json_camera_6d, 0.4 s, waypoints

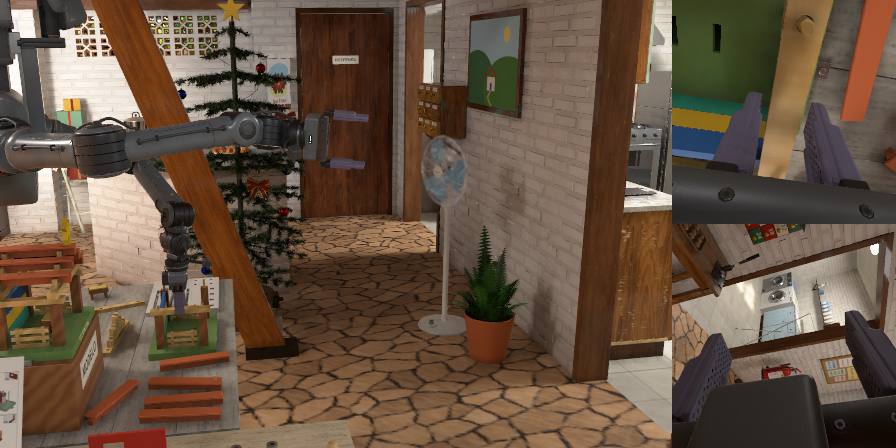R 54 -179 1478, 99 11 -9, 7 -93 -36, 94. L -469 252 2043, 1 97 25, 15 24 -96, 36. Base. Camera 1692, -1 -97 -25
{"right": {"position": [0.054, -0.179, 1.478], "rotation": [0.122, -0.349, 0.929, 0.070, -0.931, -0.359], "gripper": 0.094}, "left": {"position": [-0.469, 0.252, 2.043], "rotation": [0.988, -0.047, 0.148, 0.155, 0.243, -0.958], "gripper": 0.036}, "base": [0.000, 0.000, 0.000]}

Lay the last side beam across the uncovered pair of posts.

{"right": {"position": [0.054, -0.179, 1.478], "rotation": [0.122, -0.349, 0.929, 0.070, -0.931, -0.359], "gripper": 0.094}, "left": {"position": [-0.480, 0.214, 2.045], "rotation": [0.985, -0.051, 0.164, 0.172, 0.242, -0.955], "gripper": 0.036}, "base": [0.000, 0.000, 0.000]}
